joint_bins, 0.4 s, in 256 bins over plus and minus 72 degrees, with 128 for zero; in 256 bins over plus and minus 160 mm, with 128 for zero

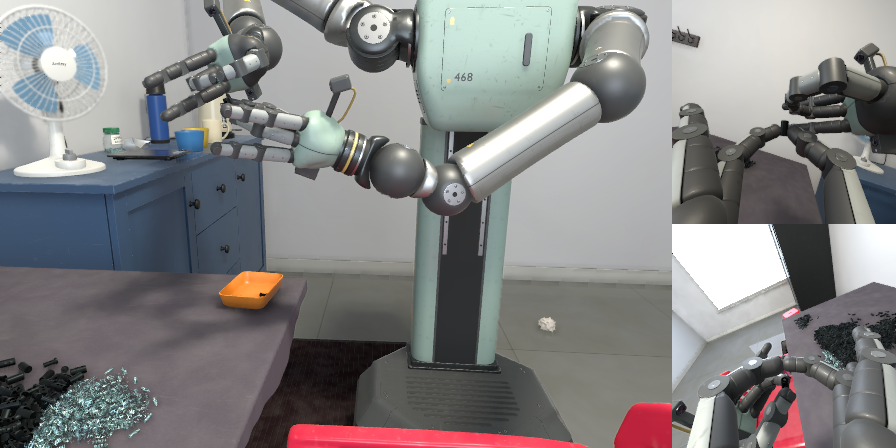R joints 18 125 -50 140 25 -30 -151, 525 -427 355, 97 -1 -24, -9 -95 -30, 0, tips 0 -10 128, 23 82 143, 0 6 130, -23 82 143. L joints 75 -16 -121 58 51 0 -166, 514 -405 316, 17 -92 36, -97 -10 21, 6, tips 0 13 145, 23 -93 137, 0 -11 146, -23 -94 136. Torso joints 588. Camera 1146 -211 334, -96 -9 -26, -10 100 0

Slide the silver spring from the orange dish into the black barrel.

128 127 129 128 128 127 128 0 128 128 128 128 128 128 128 128 128 128 128 128 128 128 128 128 128 128 128 0 128 128 128 128 128 128 128 128 128 128 128 128 128
